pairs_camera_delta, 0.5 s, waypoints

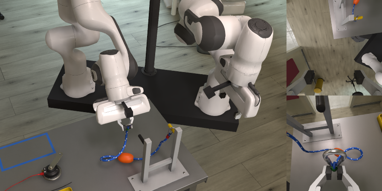R -62 114 1374, 21 96 16, -94 25 -25, 11. L 271 27 1158, -13 74 66, -33 -66 67, 80. Camera 1170, 6 -74 -67

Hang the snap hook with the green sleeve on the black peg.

R: position x=+18 y=+15 z=-21 rotation rx=-1.3 ry=-6.3 rz=-1.7 grip=-11 | L: position x=+0 y=+0 z=+0
